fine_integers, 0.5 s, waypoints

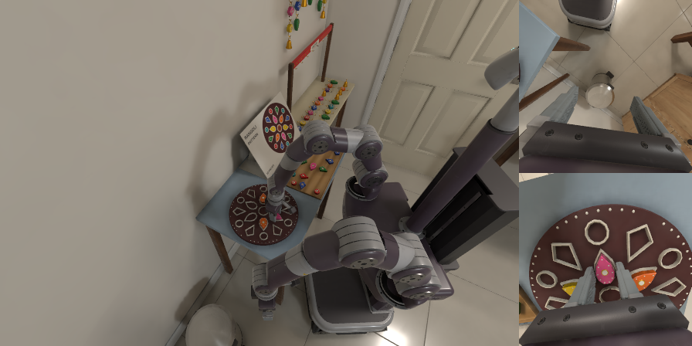R 414 -185 37, 0 0 -100, 53 85 0, 39. L 466 195 134, 0 0 -100, 0 100 0, 94. Base. Camera 455 405 1030, 2 -65 -76, -100 2 -5
41385,-18458,3703,8660,30146,-29,3872,46647,19520,13367,-1,-31394,-10,9400,0,0,0

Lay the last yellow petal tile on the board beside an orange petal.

40861,-19445,6703,8734,30079,6,3872,46608,19448,13438,-2,-31411,-42,9400,39,17,13
